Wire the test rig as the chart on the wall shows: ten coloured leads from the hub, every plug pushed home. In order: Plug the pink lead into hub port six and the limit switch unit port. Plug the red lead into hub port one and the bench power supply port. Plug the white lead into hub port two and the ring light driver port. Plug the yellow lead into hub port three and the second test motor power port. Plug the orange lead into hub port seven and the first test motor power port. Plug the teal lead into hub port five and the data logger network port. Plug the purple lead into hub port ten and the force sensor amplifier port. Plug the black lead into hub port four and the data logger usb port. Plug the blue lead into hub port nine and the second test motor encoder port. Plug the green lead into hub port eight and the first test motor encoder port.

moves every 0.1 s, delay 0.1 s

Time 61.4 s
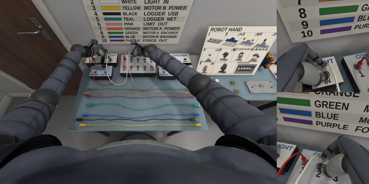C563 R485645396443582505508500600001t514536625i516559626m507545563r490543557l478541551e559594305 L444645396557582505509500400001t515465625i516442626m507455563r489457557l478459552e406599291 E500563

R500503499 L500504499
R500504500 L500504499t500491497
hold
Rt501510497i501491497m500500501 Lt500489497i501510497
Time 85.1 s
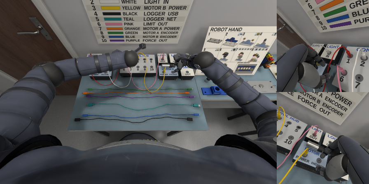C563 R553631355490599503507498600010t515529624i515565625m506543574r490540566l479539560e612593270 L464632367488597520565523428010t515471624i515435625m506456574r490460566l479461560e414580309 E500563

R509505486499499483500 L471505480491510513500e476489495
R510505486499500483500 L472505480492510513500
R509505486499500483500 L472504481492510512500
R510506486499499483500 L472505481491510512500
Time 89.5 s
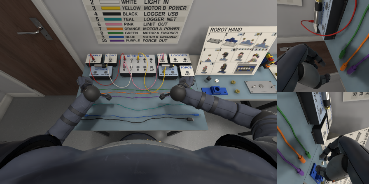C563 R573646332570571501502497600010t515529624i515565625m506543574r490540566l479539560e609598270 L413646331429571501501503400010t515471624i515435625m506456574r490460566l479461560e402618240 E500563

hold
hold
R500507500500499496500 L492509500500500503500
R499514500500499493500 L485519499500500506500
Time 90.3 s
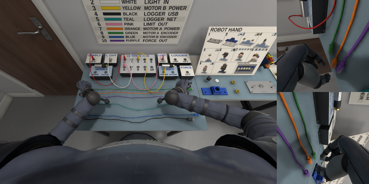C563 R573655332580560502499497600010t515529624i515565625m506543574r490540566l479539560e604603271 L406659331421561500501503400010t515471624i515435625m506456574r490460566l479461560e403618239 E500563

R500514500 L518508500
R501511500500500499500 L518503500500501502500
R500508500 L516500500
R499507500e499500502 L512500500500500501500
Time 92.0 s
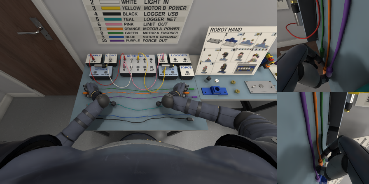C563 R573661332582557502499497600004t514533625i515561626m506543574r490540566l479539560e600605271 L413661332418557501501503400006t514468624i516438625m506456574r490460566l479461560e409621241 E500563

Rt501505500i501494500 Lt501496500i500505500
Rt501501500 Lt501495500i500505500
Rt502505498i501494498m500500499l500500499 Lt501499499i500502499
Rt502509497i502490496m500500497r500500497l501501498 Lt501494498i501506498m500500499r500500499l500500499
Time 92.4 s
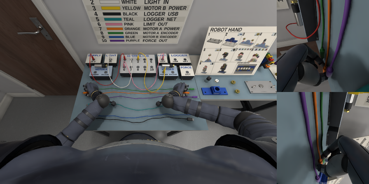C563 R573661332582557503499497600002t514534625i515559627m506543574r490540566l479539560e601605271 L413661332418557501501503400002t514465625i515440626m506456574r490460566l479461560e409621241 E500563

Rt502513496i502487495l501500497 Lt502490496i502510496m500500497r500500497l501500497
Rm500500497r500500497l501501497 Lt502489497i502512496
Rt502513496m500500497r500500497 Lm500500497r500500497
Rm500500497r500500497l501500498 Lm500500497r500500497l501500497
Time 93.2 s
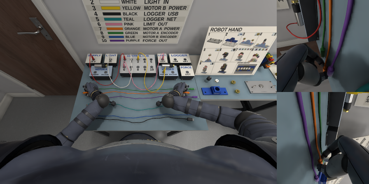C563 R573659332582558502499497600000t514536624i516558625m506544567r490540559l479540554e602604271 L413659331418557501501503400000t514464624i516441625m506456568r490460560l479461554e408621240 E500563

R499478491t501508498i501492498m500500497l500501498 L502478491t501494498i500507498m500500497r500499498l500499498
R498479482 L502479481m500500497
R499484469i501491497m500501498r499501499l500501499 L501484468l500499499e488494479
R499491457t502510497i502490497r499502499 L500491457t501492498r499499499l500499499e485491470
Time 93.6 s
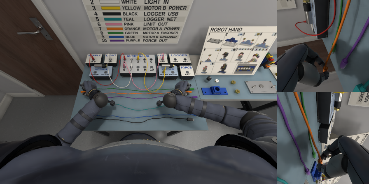C563 R572650326582558503499497600001t514535625i516558626m506544564r490541557l479541552e605602268 L414650325418558501501503400001t514464624i516441625m506456564r491460558l479460552e405619234 E500563

R499494450t502512496i502489496 L500494450t502490497i502510497m500499499e486489464
R499493448t502514495i502488495e506508464 L501493448t502488497i502512496r500499499l500499499e487486462
R496484460499500501500t502515495i502486495e500515454 L502485459500499499500t502487496i502513495r500499499
R491470481499500503500t502516495i503484494e491518459 L505473479500499497500t501485495i502515494
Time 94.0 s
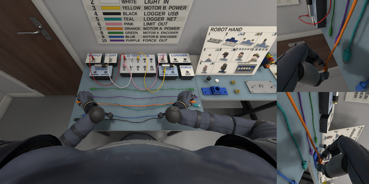C563 R572646305581558503499497600001t514536624i516558626m506545563r490543556l478541551e608605254 L414646305418558501500503400001t515464624i516441625m507455563r490459557l478459551e399613220 E500563

R483466502500500508500t502518494i503482493e481521473 L507471498499500493500t502484494i503516494r500499499
R474474516500500513500e469525483 L509478511499500487500r500498499
R467484522500500516500t502515495i502485494e459529489 L509484518499500483500t502486495i502513495
R464490523500500517500t502513496i502486495e456526497 L507487522500500482500t501492497i500508497
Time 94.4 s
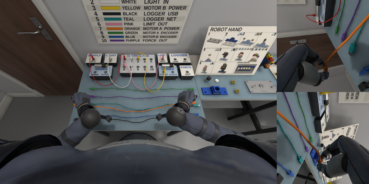C563 R562634307572570502499497600000t514536624i516558626m506545563r490543556l478541551e596615245 L418636304428569501501502400001t514464624i517442625m507455563r490457556l478458551e399614222 E500563

R464492523500500518500t502515495i502485494 L506490523500500482500t501494498i500507498
R464494524500500518500t502510497i500490497m500500499 L505492524500500482500i501507498
R464495525500499519500t502508497i500492497 L504493525500500481500t501493498r500500501
R464495524500499519500m500500501 L503494525500500481500
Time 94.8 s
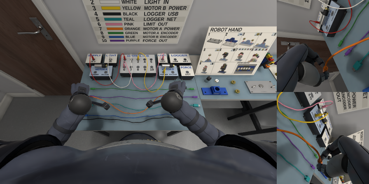C563 R546632317551586502500498600001t514536624i516558626m506545563r490543556l478541551e581622251 L421632315449586501502502400002t514465624i516441625m507455563r490457556l478458551e401617230 E500563

R464495523500500518500t502510497i502489496m500500501 L502495524500501482500t501492498i501508497
R464495523500500518500t501509498i501491498 L502495524500501482500t501493498i501507498
R464495523500500519500 L502495525500500481500m500501501
R465496524500500519500t501510497i501491497e483499518 L502495525500500481500t501491498i501507498
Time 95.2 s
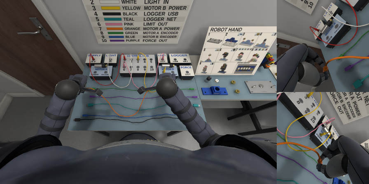C563 R529630327525597501500499600001t515535624i516558626m507545563r490543556l478541551e567624257 L423631325474597501501501400002t514465624i516441625m507455563r490457557l478458551e403618237 E500563

R465496524500499519500t502511497i502488496e498494526 L502496525500500481500t501492498
R465496523500499519500t502513496i502487495e506490530 L503496524500500481500l500500501
R465496523500500518500t502515495i503486495m500500499e507489528 L503496524501500482500t501493498
R465497523500500518500t502517494i503484494e504490525 L502496524501500482500
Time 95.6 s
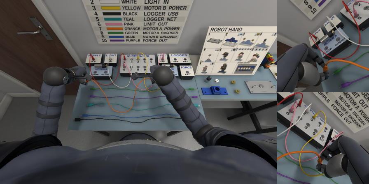C563 R513629337498600501500499600001t515535625i516558626m507545563r490543556l478541551e567621269 L425629336502600500501500400001t514464624i516441625m507456564r490457557l478458551e405619245 E500563

R465497523500500519500t502518493i503483493e501491520 L501497525500500481500
R465497523500500519500e500491519 L501497525500501481500
R465497523500500519500e499491517 L502496524500501482500
R466498523500500518500e500491517 L503497523500500483500
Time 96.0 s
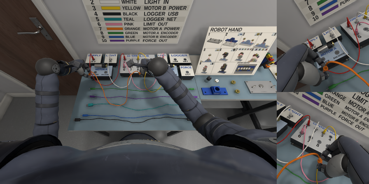C563 R496627347471596500500500600000t514536624i516558626m507545563r490543556l478541551e567617278 L427628347529596500500500400001t514465624i516441625m507456564r490457557l478458552e408619253 E500563

R469498521500500517500e502490518 L502497522501499484500
R473498518500500515500e505489518 L502498519500500486500
R478499515501500513500e503491513 L501498516500500488500
R482500513501500510500e497496506 L501498513500500490500
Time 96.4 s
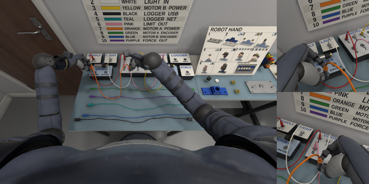C563 R482626356450586499500501600000t514536624i516558626m507545563r490543556l478541551e567612285 L429626356550586500500499400001t514465624i516441625m507456564r490457557l478458552e410618260 E500563

R488500508500500507500 L501499508501500493500
R495500503t503515495i502485494 L501499503
R499500500t503513496i502487495
Rt502508498i501492498
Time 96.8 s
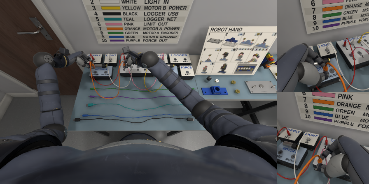C563 R478625359443582499499500600001t514536624i516558626m507545563r490543556l478541551e565612286 L429625359557582500500500400001t514465624i516441625m507456564r490457557l478458552e411618262 E500563

L500500500
Rm500500501
hold
hold
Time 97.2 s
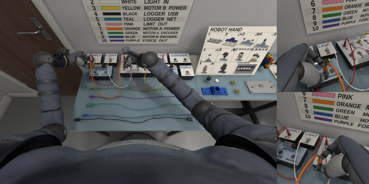C563 R478626359443582499499500600001t514535625i516558626m507545563r490543556l478541551e565612286 L429626359557582500500500400001t514465624i516441625m507456564r490457557l478458552e411618262 E500563

R504500509500501500500 L495500505500499500500
R508500519500502500500 L490501510499498500500
R510501526500503500500 L486505514499497500500
R511503529500503500500 L486510515500496500500
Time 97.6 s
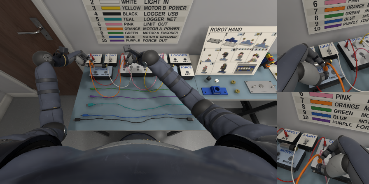C563 R480626366443582501502500600001t514535625i516558626m507545563r490543556l478541551e565610288 L426626362557582501503499400001t514465624i516441625m507456564r490457557l478458552e410617265 E500563

R512509529500503500500 L488516512501496500500
R512515527501504500500 L492522508500496500500t501492497i501508497
R509521520501504500500t502510497i502490496 L495523504500497500500
R505523512t502512497i502489496 L498521502500498500500t501493498i501507498
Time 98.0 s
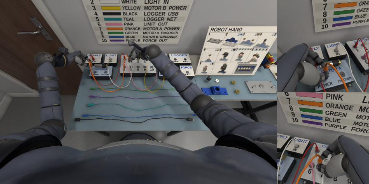C563 R484631376443582504506500600001t514535625i516558626m507545563r490543556l478541551e563609291 L422634366558582504508500400001t514465624i516441625m507456564r490457557l478458552e411617266 E500563

R502523505500502500500t501510497i501491497m500500499 L500518500
R500520501t501509497i501492497 L501515500
R500517500i501491497 L500512500
R500514500m500500501 L500510500
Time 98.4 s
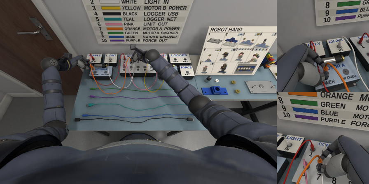C563 R485640379443582505509500600001t514535624i516558626m507545563r490543556l478541551e562610289 L422641367558582505509500400001t514465624i516441625m507456564r490457557l478458552e413618264 E500563

R500508499 L500506499
hold
hold
hold
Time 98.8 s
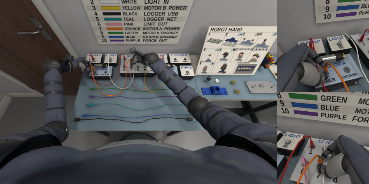C563 R485643378443582505509500600001t514535624i516558626m507545564r490543556l478541551e561611289 L422643367558582505509500400001t514465624i516441625m507456564r490457557l478458552e413618264 E500563

R500502500 L501502500
R500504500e503499501 L501504500499500500500
R500505500 L501504500
R501504500 L500503500
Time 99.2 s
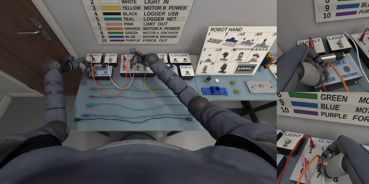C563 R485644378443582505509500600001t514535624i516558626m507545564r490543556l478541551e562610289 L422644367558582504509499400001t514465624i516441625m507456564r490457557l478458552e413618264 E500563

R500503500 L500503500
R500503500 L500503500
R500503500 L500504500
R500504499 L500504500
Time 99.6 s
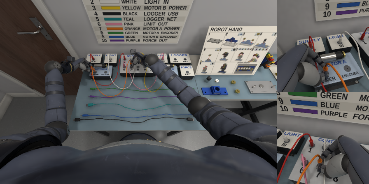C563 R485645379443582505509500600001t514535624i516558626m507545564r490543556l478541551e562610289 L422646367558582504509499400001t514465624i516441625m507456564r490457557l478458552e413619264 E500563

hold
Rt502510497i502490497 Lt502490497i502509497
Rt502512496i502488496m500500499 Lt502488496i502511496m500499499r499500499l500500499
R500502500t502514496i502487496 Lt502487496i502513496
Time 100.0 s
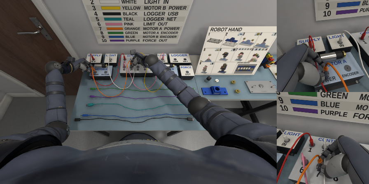C563 R485646379443582505509500600001t515535624i516558626m507545564r490543556l478541551e562611289 L422646367558582504509499400001t515464624i516442625m507455564r490457557l478458552e413619264 E500563

Rt502515495i502485494 Lt502485495i502514495
R500503500t503523492i504478491 L500503500t503478491i504521491l501500500
R501506500t504531486i506470485 L500506500t504470487i505528486
R501509500i506470485 L500508500i503529485
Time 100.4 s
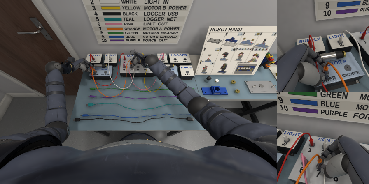C563 R485646379443582505509500600000t515536624i516557626m507545563r490543556l478541551e561611289 L422647367558582504509499400000t515463624i521442625m507455563r489457556l478458551e413619264 E500563

R501511500t504531486 L500510501t504471487
R500512500 L501512501
R500513500 L501512501i504529485
R500513500 L500510501
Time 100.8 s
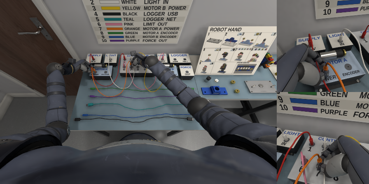C563 R485648379442581506509499600000t515536624i516557626m507545563r490543556l478541551e561611289 L421648368558582505509500400000t514463624i518442625m507455563r489457556l478458551e413619265 E500563

hold
hold
R500505501 L501505500
R500501501 L501501500
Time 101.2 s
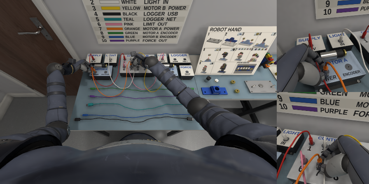C563 R485648379442581506509499600000t515536624i516557626m507545563r490543556l478541551e561611289 L421648368558582505509500400000t514463624i516442625m507455562r489457556l478458551e413619265 E500563

R500499501 L501499500
R500497500 L500498500
L500498500
Rt503524490i504476489r500501499l500501499 Lt504477491i504523490
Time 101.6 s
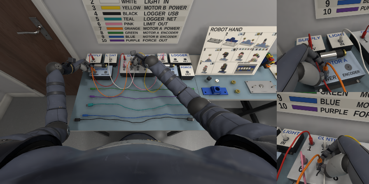C563 R485647378443582505509500600000t514536624i516557626m507545563r490543556l478541551e561611288 L422648367558582504509499400000t513463624i516442625m507455562r489457556l478458551e413619264 E500563

Rt504526489i505475488 Lt503485495i502515495r500500499l500500499
Rt504529487i505472486 Lt503486496i502514495
Rt504531485i505469484
Ri506469484
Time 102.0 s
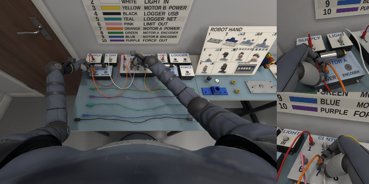C563 R485647378443582505509500600000t514536624i516557626m507545563r490544555l478542550e561611288 L422648367558582504509499400000t513464624i516441626m507455562r490457555l478458550e413619264 E500563

L500498500
hold
Lt504484494i503517494l500500501
Lt504480492i503520492
Lt504477491i504523490
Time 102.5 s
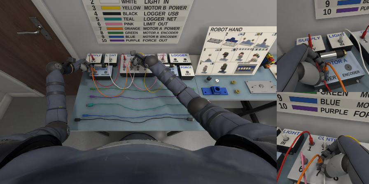C563 R485647378443582505509500600000t514537624i516557626m507545563r490544555l478542550e561611288 L422648367557582504509499400000t513463624i516441626m507455562r490457555l477458551e413619264 E500563

Lt505475490i505526489
Rt504528488i505472486m500500501r500499501l501499501 Lt504478491i504523490m500500501r500500501l501500501
Rt503514495i502486494m500500502r500498504l501498503 Lt503490496i501511495m499501505r500503503l501500503
Rt502497499i500503499m500500506r500498507l501499505 Lt503505500i499497499m500503508r501503506l501501505
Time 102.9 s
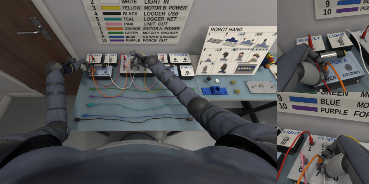C563 R485647378443582505509500600000t514536624i516557626m507545563r490543556l478542551e561611288 L422648367557582504509499400000t513463624i518442626m507455563r490457556l478458551e413619264 E500563

Rt501491500i499509500m500499506l500498505 Lt502510501i498492500m500501507r500502509l501502504
Rt501490500i499510500l500499503 Lt503510500i498491500m500500508l500501503
Rt501492500i499510500m500500503r500500502 Lt501508500i498492500m499498508r500500504
Rt500497500r500500502l500500502 Lt500502500i497494500m499499507r500500502l500500502
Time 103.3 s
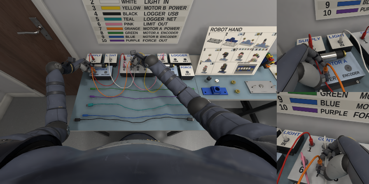C563 R485647379443582505509500600012t515528624i515566625m507544569r490541562l478540556e561611288 L422647367558582504509499400012t515472624i516434625m507457573r490460565l478460556e413619264 E500563

Ri499504500m499500502r500500502
R502495499t500501500m499500502r500500502 L499497499i498499500
R507484499i499501500m500500502l501500501 L496491499i499501500m500499500l500500501
R510473497500500499500m500500502r500499501l501500501 L494485499i499503500
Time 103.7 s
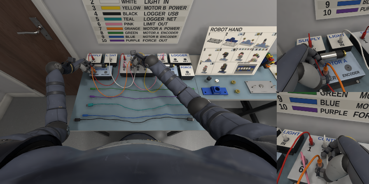C563 R486645378443582505509500600016t515526624i515570625m506544572r490541565l478540558e563611288 L421646367557582504509499400016t515473625i515429626m506456577r490460566l478460558e413618264 E500563

R509465494500499498500i500499500r500499501 L493481499m499500499
R513467488499500494500i500497500l500499501 L493478498500500501500i499504500m499500499l501500501
R520473479498500488500m500500501 L494476496500500503500i500505499
R528483473498500484500i500497500e523494500 L497476492499500508500i500505499m500499499
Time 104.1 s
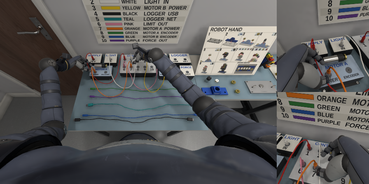C563 R492632374448586505509500600015t515527624i515569625m506544573r490540566l479539559e569609289 L418638366556582504509499400015t515473625i515430626m506457575r490460566l478460559e409617264 E500563

R532494473498500483500e525494497 L501477487499500513500l500501501
R535501474498500484500e524496494 L504483483499500517500i499504499
R535504474498500484500e524497492 L505491479498500518500
R535505474498500484500e523496492 L506497476498500518500i500502500
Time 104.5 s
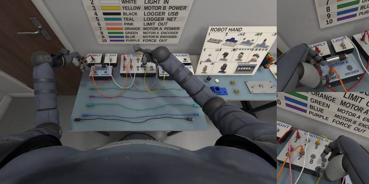C563 R506630363470595503510500600014t515527624i515567625m506544574r490540566l478539560e580607286 L418630360538592503509499400013t515473625i515435625m506456575r490460566l478461560e406617260 E500563

R535505474497501484500e522495492 L506501475498501518500i500499501m500501500
R535506474497501484500 L506503476498501517500
R536506475498500483500 L506504476498500517500i500499500
R536506475498500483500 L506505476498500518500i500499500
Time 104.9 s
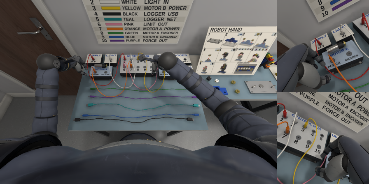C563 R522632352493600501511500599014t515527624i515567625m506544574r490540566l478539560e589605282 L419631350513599500509499400013t515473625i515434626m506456575r490460566l478461560e404618253 E500563

R535505475497500484500 L506505476498500518500
R535506474497500484500 L506506476498500518500
R535506475498501484500 L506506476498500518500
R535506475498501484500 L506507476498501518500
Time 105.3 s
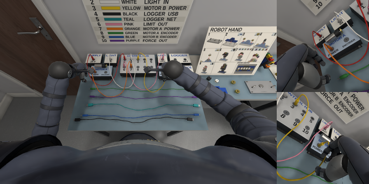C563 R539634341517599498511500599014t515527624i515567625m506544574r490540566l478539560e598603277 L421633339486599498510499400013t515473625i515434626m506457575r490460566l478461560e403618247 E500563

R535506475497501484500e520491490 L506507477498501518500
R535507475497500484500 L506508477498500518500
R535508476498500484500 L506509477498500518500
R534510475498501484500 L505511477498500518500
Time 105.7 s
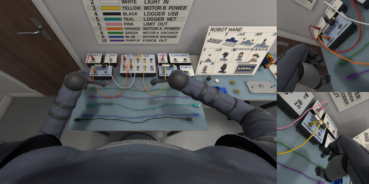C563 R555636330539592495512501599014t515527624i515567625m506544574r490540566l478539560e606599272 L422636329460592496510500400013t515473625i515434626m506457575r490460566l478461560e404619242 E500563

R534511475498501484500 L505511477498500518500
R533512476498501484500 L505512478498500517500
R532513477498501485500 L505513480499500517500
R529513479498500487500 L504513482499500514500
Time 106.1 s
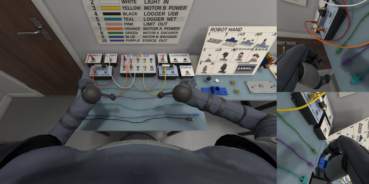C563 R570641320559580492513500599014t515527624i515567625m506544574r490540566l478539560e612597265 L424640319438578494510500400013t515473625i515434626m506457575r490460566l478461560e405619238 E500563

R525511482498500489500e511492490 L503511485499500508500
R521509485499500492500 L502509487
R518507489 L501507489
R512505492 L501505493500500500500
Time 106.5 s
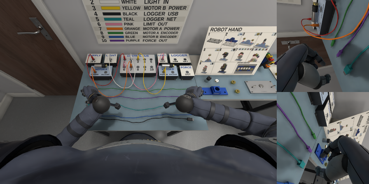C563 R581645312570571491513500599014t515527624i515567625m506544574r490540566l478539560e617593260 L425645313430571493510500400013t515473625i515434626m506457575r490460566l478461560e405619234 E500563

R506502496
hold
hold
hold
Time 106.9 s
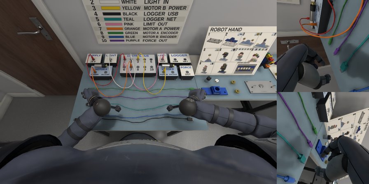C563 R583646311570571491513500599014t515527624i515567625m506544574r490540566l478539560e618592259 L425646311430571493510500400013t515473625i515434626m506457575r490460566l478461560e405619233 E500563

hold
R499513499499499493500 L501513500499498506500
R498526499499497488500 L502526500499497512500
R497529499499497488500 L502529500499497512500
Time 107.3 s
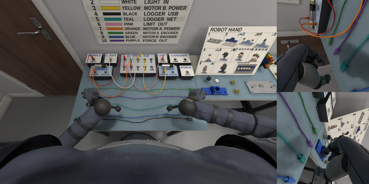C563 R583650311574566491512500599014t515527624i515567625m506544574r490540566l478539560e615596260 L425649312426566491512500401013t515473625i515434626m506457575r490460566l478461560e408621235 E500563

R498524499499498491500 L501524500499498509500
R499519499499499495500 L500519500499499505500
R500515499 L501515500
R500510499 L500510500
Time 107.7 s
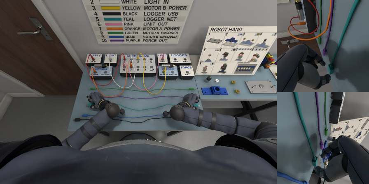C563 R583659310582557492510500600014t515527624i515567625m506544574r490540566l478539560e610601260 L425659311419557488514500401013t515473625i515434626m506457575r490460566l478461560e412622235 E500563

R500506500 L500506500500500500500
hold
L500501500
hold
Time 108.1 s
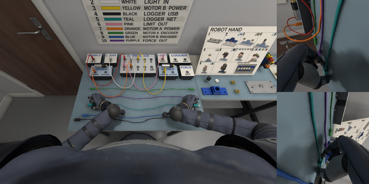C563 R583661310581558492509500600014t514527624i515567625m506544574r490540566l478539560e610602260 L425661311419557488514500401013t515473625i515434626m506457575r490460566l478461560e413623235 E500563

hold
Rt501504500i501496500 Lt500494500i500506500
hold
Ri500496500 Li501507500
R500501500t500503500i500495500 Lt500495500i501507500
Rt500503500i500495500 Lt500499500
